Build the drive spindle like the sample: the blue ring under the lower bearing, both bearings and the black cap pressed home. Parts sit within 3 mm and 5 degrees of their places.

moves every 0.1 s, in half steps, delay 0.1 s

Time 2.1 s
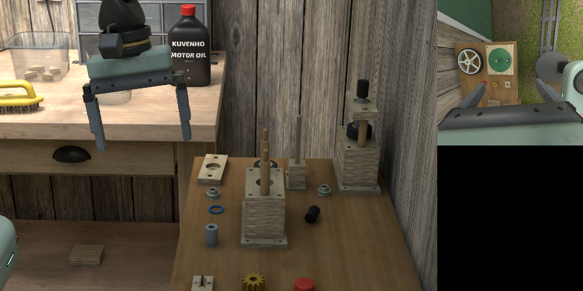C525 R472602469513598487401513497110e375539491

hold
R504508514
R508520536500498500500
R514534559498494501500
R517544577496488502500
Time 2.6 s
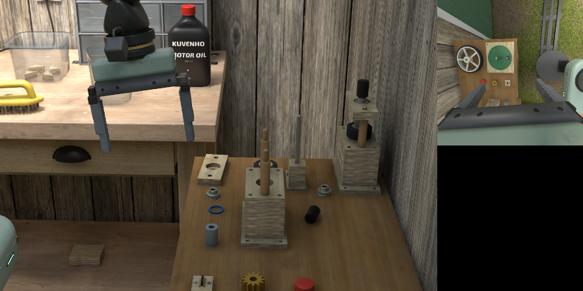C525 R473605475513598487401512496110e376539491

R519550585494478502500
R519554585494470500500
R520554583491468499500
R519554581491466499488
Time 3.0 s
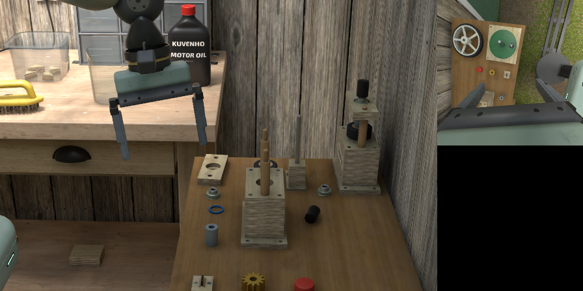C525 R477617493514598485403511478110e380539493

R521554580492464501500
R520554578491464499482
R521554580491466499500
R518552579491466499490
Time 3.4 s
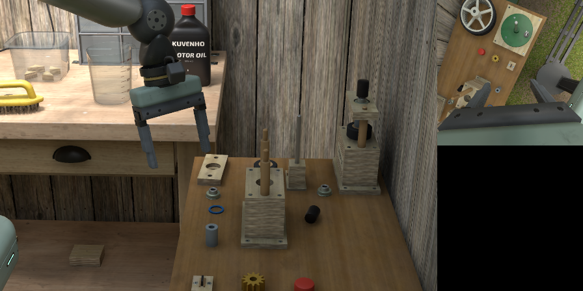C525 R482629511519597482413508452087e389540497

R520554578492464497500
R520556578491464495489
R522556578491466495500
R522556578494466496489
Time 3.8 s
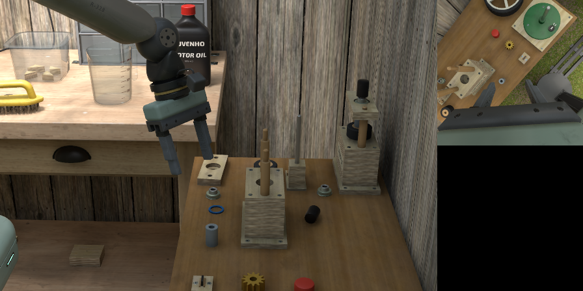C525 R487641529526595481429505429066e399543503

R520556578494464496500
R520556578493464494500
R519558577492466492500
R519560577492466492500
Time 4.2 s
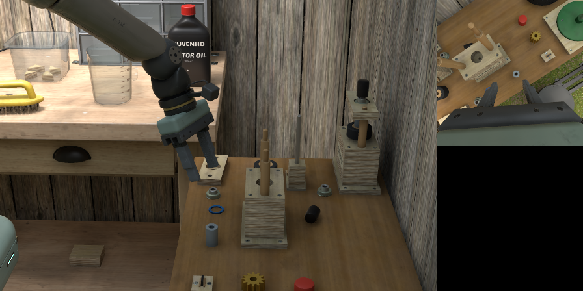C525 R491654546534593484451502413055e409548511

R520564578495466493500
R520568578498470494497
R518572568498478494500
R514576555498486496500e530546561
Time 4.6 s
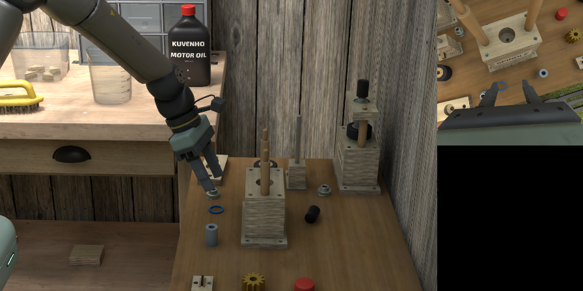C525 R496669563541591489473500404052e419556522

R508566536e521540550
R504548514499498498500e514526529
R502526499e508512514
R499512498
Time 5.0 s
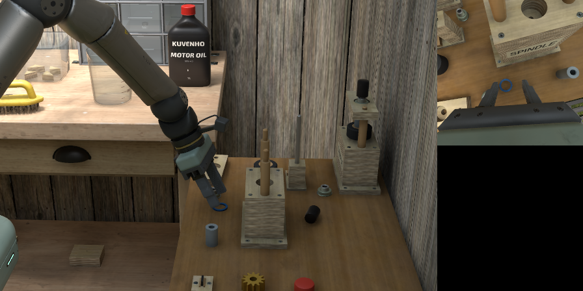C525 R497682569543590490477499403052e424564533

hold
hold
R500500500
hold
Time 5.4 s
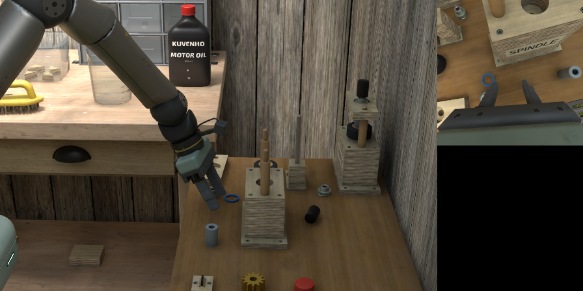C525 R497683569543590490477500403052e425565534

hold
R501496502
R505484507
R510472513
R522470532
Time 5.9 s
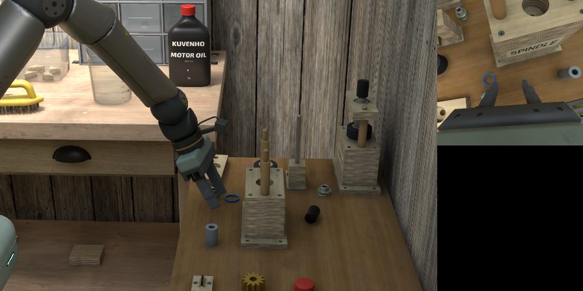C525 R498681570543590490477500403052e424565533

R535478546
R535500546
R528520536
R516526522
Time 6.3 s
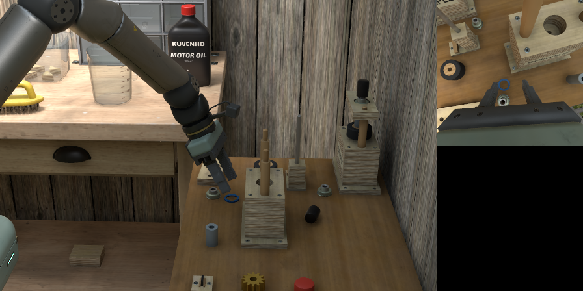C525 R504677578543590490477500403052e428568535

R505524507
R500514500
R500508500
hold
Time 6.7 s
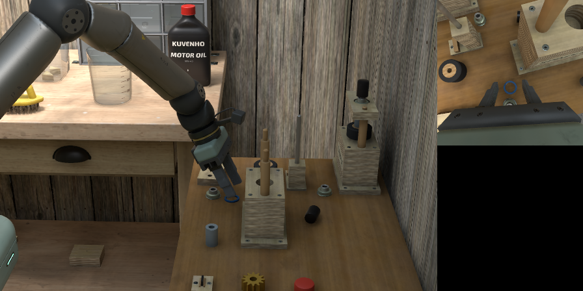C525 R506682581543590490477500403052e430573537

hold
hold
R500510500500500500494
R500520500
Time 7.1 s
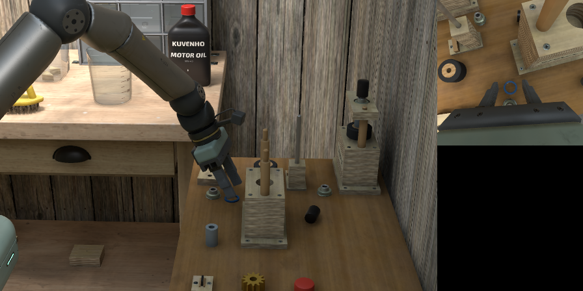C525 R506683581543590490477500403052e431573538

R500522500
R500516500
hold
R500502500
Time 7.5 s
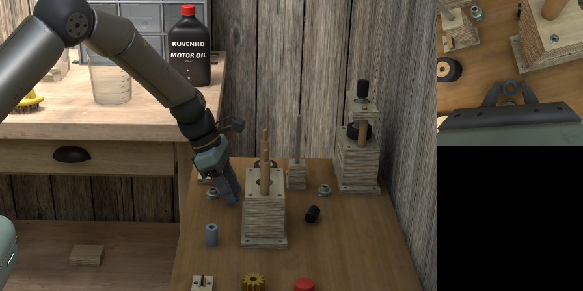C525 R506687581543590490477500403046e432575539

R500500500500500500475
hold
hold
hold
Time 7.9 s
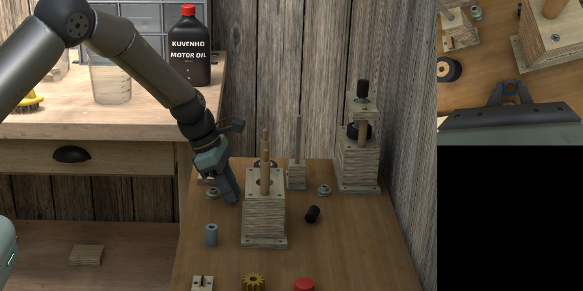C525 R506687581543590490477500403032e432575539

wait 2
R500478500
R499452498500498500500
R497430488500494500500
R495420474500490500500
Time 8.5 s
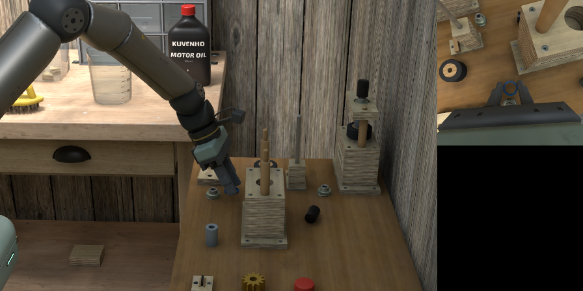C525 R506680581543590490479500402032e430572537

R495418457500486500500
R498424442501486502500
R508436432501486502500
R521444426500486500500
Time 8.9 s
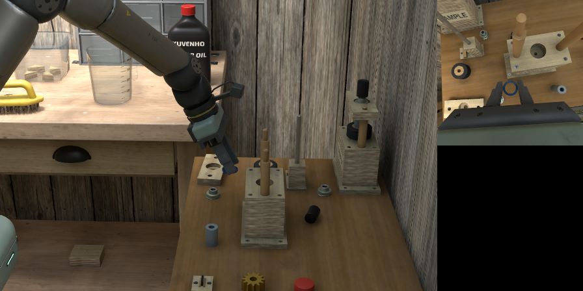C525 R505662570544590495489500401032e425560524

R540456429500492500500
R555472436500496500500
R565494453
R562510472
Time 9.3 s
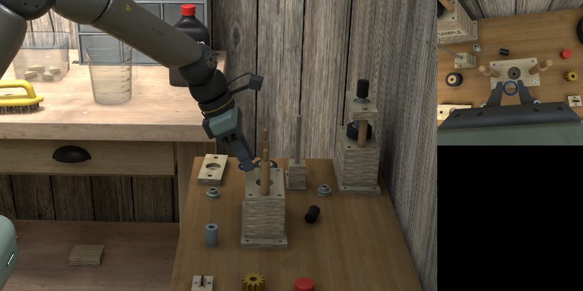C525 R515654555544590498495500400032e424556512

R538522488
R514524496
R502514499
R500508500
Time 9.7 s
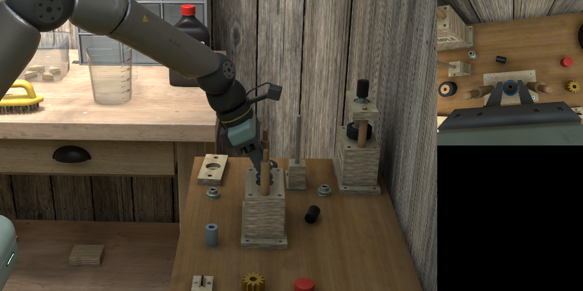C525 R522658552544590498495500400032e430560511

hold
hold
hold
R501508502
R502516504
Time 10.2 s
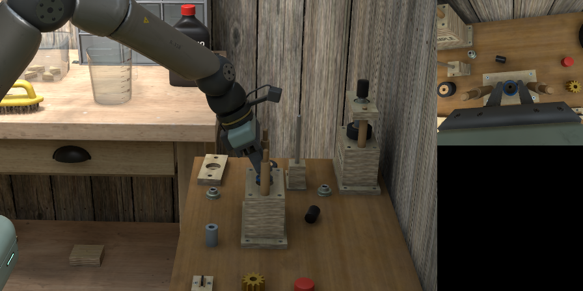C525 R522659552544590498495500400032e430560511

R502514504
hold
hold
hold
R500500500500500500510
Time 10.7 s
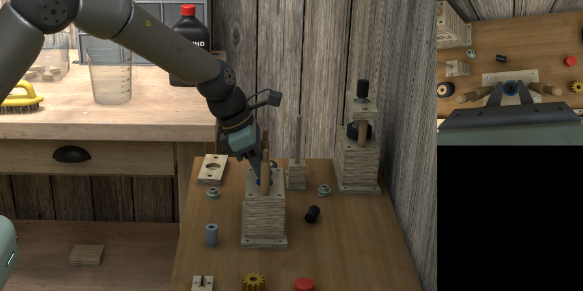C525 R522661553544590498495500400032e431561512

R500500500500500500509
hold
hold
hold
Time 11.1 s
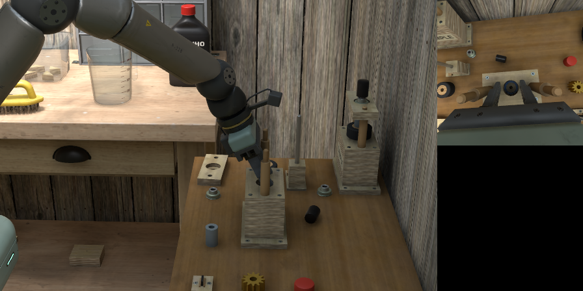C525 R522661553544590498495500400041e431561512

hold
R486482502500498500500
R466468508500494500500
R443476530500488500500
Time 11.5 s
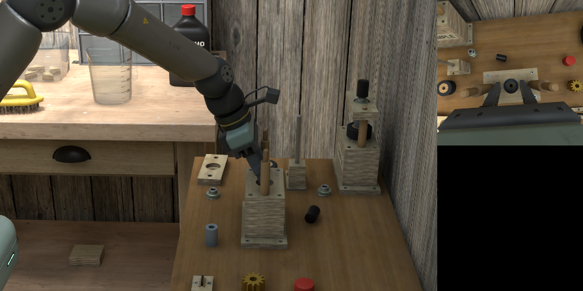C525 R520659553544590498496500400041e430560512

R429500554500482500500
R430522571500480500500
R439538576500482500500
R448552578e496516554
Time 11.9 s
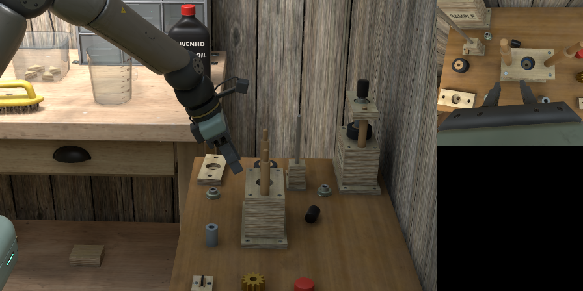C525 R505660566544590504509500400041e423556514

R455556578e501524565
R466560573e506532565
R475562560e510534559
R487552536500498500500e509528542
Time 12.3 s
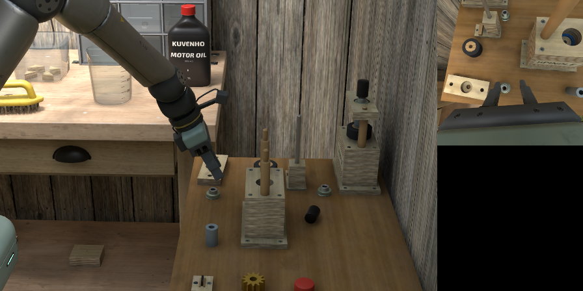C525 R496673582544590505511500401041e423561527

R495538513
R498522501
hold
hold
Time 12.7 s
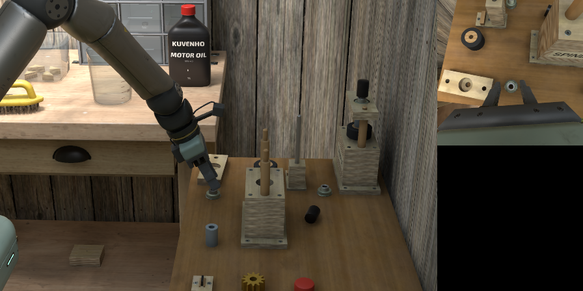C525 R495680586544590505512500401041e425565533

R502500499
hold
hold
R501510497500500500489
R501522497
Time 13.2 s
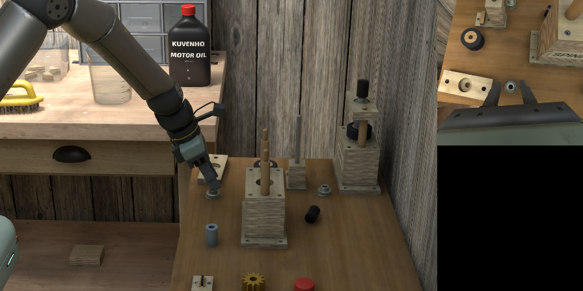C525 R495680585544590506512500401036e425565533

R500522500
R501514502
R500508500
hold
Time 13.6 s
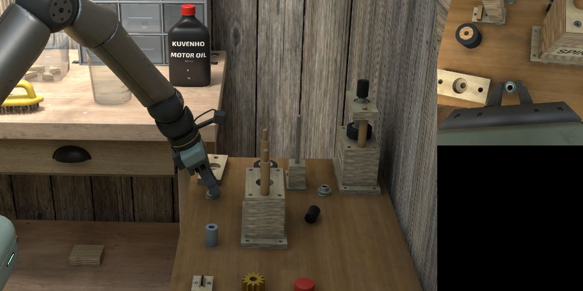C525 R496684585544590505512500401030e426567535

hold
R500500500500500500477
hold
hold
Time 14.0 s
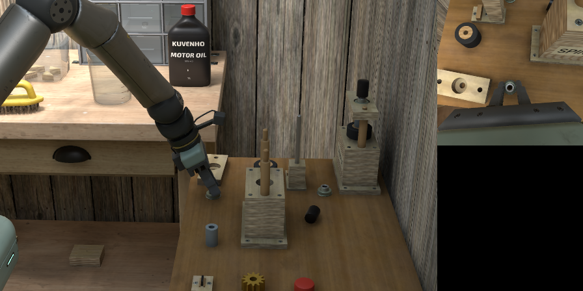C525 R495685585544590505512500401018e426567535

hold
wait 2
R503476497
R504452490500502500500
R511434469500506500500
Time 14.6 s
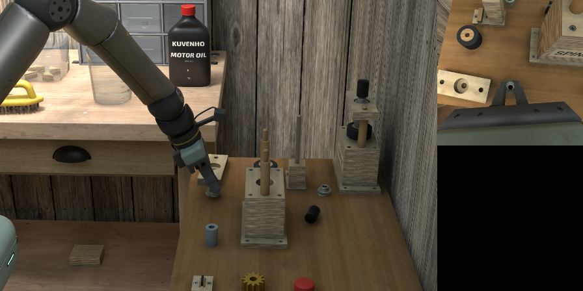C525 R496681585544590505512500401018e426567534

R519428453500510500500
R526424443501512502500
R533428439500514500500
R540432435500514500500
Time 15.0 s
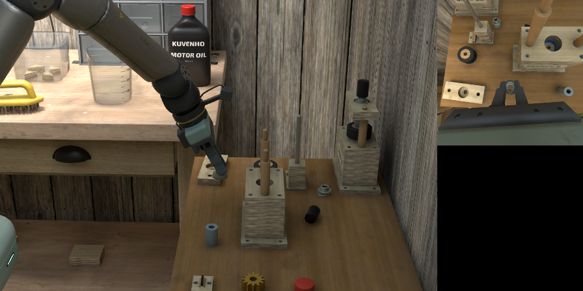C525 R500665574544590502504500400018e423559524

R544438434500512500500
R552450433500510500500
R560462436500508500500
R563488449
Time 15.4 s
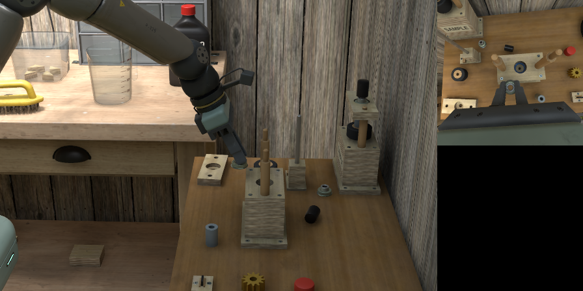C525 R511653559544590498496500400018e422555514

R560514466
R539526484
R513524495
R502516499499500498500
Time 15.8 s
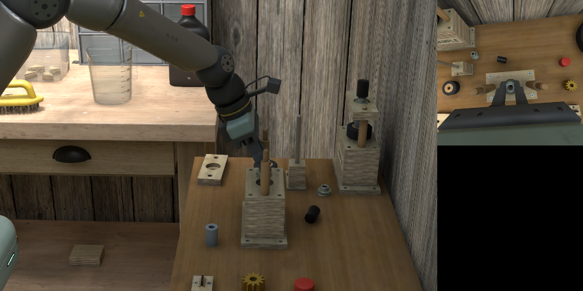C525 R521655553544590498495500400018e428559511

hold
hold
hold
hold
R501510502
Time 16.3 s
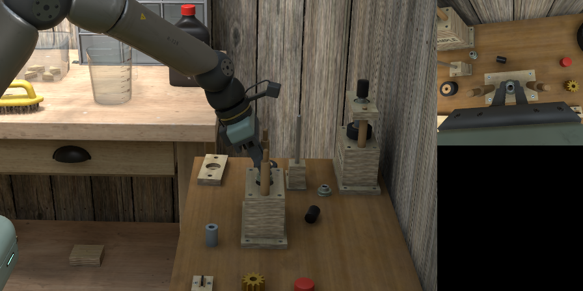C525 R521657553544590498495500400018e429559511

R501518502
R501522502
R500518500
R500512500
